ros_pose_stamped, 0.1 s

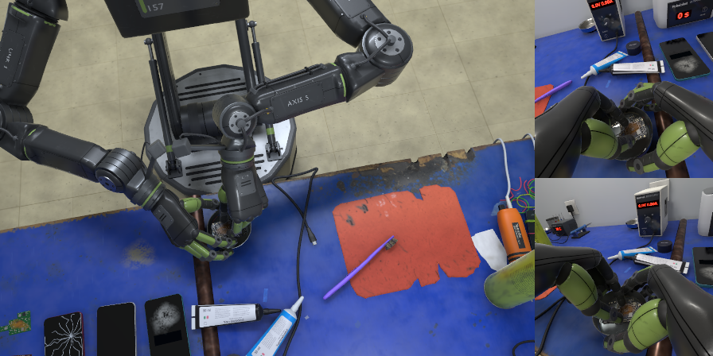R 535 17 32, 2 77 -64, 99 9 13, 71, tips 15 5 125, 21 84 127, 4 98 125, -13 90 122, -27 90 109. L 531 22 38, 9 -36 -93, -96 -29 2, 3, tips 15 -37 125, 15 -66 126, 6 -45 63, -10 -42 56, -22 -42 51. Camera 845 92 938, -40 2 -92, 17 98 -5
right_pose: {position: {x: 0.5345, y: 0.0168, z: 0.0324}, orientation: {x: -0.592, y: -0.686, z: -0.328, w: 0.269}}
right_gripper: {position: 0.0707}
right_thumb: {thumb_x: 0.0149, thumb_y: 0.0053, thumb_z: 0.1253}
right_index: {index_x: 0.0210, index_y: 0.0843, index_z: 0.1265}
right_middle: {middle_x: 0.0039, middle_y: 0.0978, middle_z: 0.1252}
right_ring: {ring_x: -0.0127, ring_y: 0.0904, ring_z: 0.1215}
right_little: {little_x: -0.0273, little_y: 0.0896, little_z: 0.1090}
left_pose: {position: {x: 0.5313, y: 0.0222, z: 0.0377}, orientation: {x: 0.790, y: -0.584, z: 0.145, w: 0.117}}
left_gripper: {position: 0.0031}
left_thumb: {thumb_x: 0.0146, thumb_y: -0.0375, thumb_z: 0.1250}
left_index: {index_x: 0.0155, index_y: -0.0663, index_z: 0.1258}
left_middle: {middle_x: 0.0065, middle_y: -0.0449, middle_z: 0.0629}
left_ring: {ring_x: -0.0103, ring_y: -0.0420, ring_z: 0.0562}
left_little: {little_x: -0.0221, little_y: -0.0423, little_z: 0.0509}

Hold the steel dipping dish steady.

right_pose: {position: {x: 0.5345, y: 0.0169, z: 0.0325}, orientation: {x: -0.592, y: -0.686, z: -0.327, w: 0.268}}
right_gripper: {position: 0.0557}
right_thumb: {thumb_x: 0.0138, thumb_y: 0.0164, thumb_z: 0.1254}
right_index: {index_x: 0.0210, index_y: 0.0851, index_z: 0.1267}
right_middle: {middle_x: 0.0041, middle_y: 0.0883, middle_z: 0.1252}
right_ring: {ring_x: -0.0125, ring_y: 0.0884, ring_z: 0.1216}
right_little: {little_x: -0.0276, little_y: 0.0910, little_z: 0.1084}
left_pose: {position: {x: 0.5311, y: 0.0230, z: 0.0329}, orientation: {x: 0.790, y: -0.584, z: 0.146, w: 0.117}}
left_gripper: {position: 0.0000}
left_thumb: {thumb_x: 0.0168, thumb_y: -0.0549, thumb_z: 0.1186}
left_index: {index_x: 0.0179, index_y: -0.0491, index_z: 0.1209}
left_middle: {middle_x: 0.0065, middle_y: -0.0450, middle_z: 0.0628}
left_ring: {ring_x: -0.0101, ring_y: -0.0418, ring_z: 0.0565}
left_little: {little_x: -0.0217, little_y: -0.0423, little_z: 0.0507}
